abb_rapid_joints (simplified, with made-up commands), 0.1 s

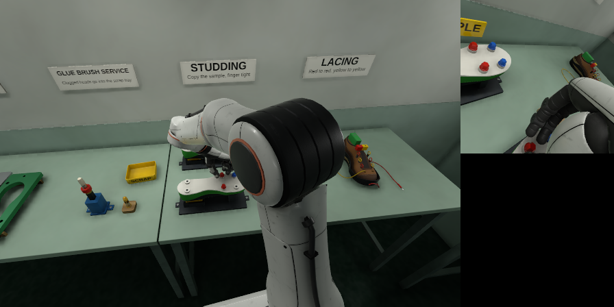R joints -18 15 109 -63 71 88, 597 42 147, -1 0 -100, 40 -92 -1, 22, tips 22 45 177, 33 88 178, 9 88 178, -14 57 94, -30 55 85. Torso joints 538. Base. Camera 23 139 761, 73 -17 -67, -22 -97 0
MoveAbsJ [-18.3,15.2,109.2,-62.8,71.2,88.5], v10, fine, tool0;
g_MoveTo 21.6;
Set_thumb [21.6,44.8,176.7];
Set_index [33.4,87.6,177.8];
Set_middle [8.9,87.9,177.9];
Set_ring [-13.8,56.9,93.6];
Set_little [-30.5,55.1,84.9];
Set_torso [537.6];
Set_base [0.0,0.0,0.0];

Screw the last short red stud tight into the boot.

MoveAbsJ [-15.1,7.4,119.3,-61.0,49.2,77.7], v500, fine, tool0;
Set_thumb [21.5,44.5,176.7];
Set_index [33.3,87.5,177.8];
Set_middle [8.9,87.6,177.9];
Set_little [-30.2,55.1,85.1];
Set_base [-0.1,-0.1,0.0];
